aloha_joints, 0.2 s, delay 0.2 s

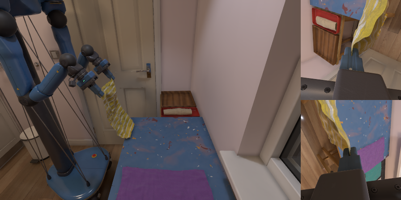R joints -6 -10 142 -3 -98 -85, 442 -192 1133, 56 0 -83, 83 0 56, 2. L joints -36 -1 133 -20 -102 -63, 442 43 1133, 57 0 -82, -82 0 -57, 2. Torso joints 833. Base. Camera 767 -930 1504, -7 87 -48, 100 5 -5
[-0.631, -0.019, 2.321, -0.347, -1.780, -1.106, 0.02, -0.102, -0.168, 2.472, -0.058, -1.704, -1.491, 0.02, 0.833, 0.000, 0.000, 0.000]

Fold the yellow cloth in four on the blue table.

[-0.606, 0.071, 2.344, -0.358, -1.852, -1.165, 0.03, -0.097, -0.069, 2.505, -0.059, -1.795, -1.503, 0.03, 0.833, 0.000, 0.000, 0.000]
